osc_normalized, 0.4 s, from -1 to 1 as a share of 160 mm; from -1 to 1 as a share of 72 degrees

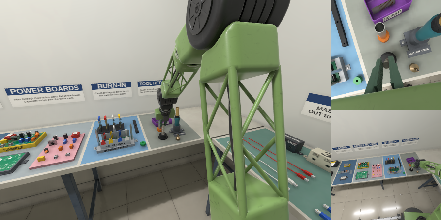R 762 69 844, 40 4 -92, 10 -100 0, 16. Base. Head -10 22. Camera 31 179 1248, 91 -16 -37, -17 -99 0

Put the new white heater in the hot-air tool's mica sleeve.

[0.009, -0.006, 0.268, 0.000, 0.002, -0.015, 1.00, 0.000, 0.000, 0.000, 0.000, 0.000]
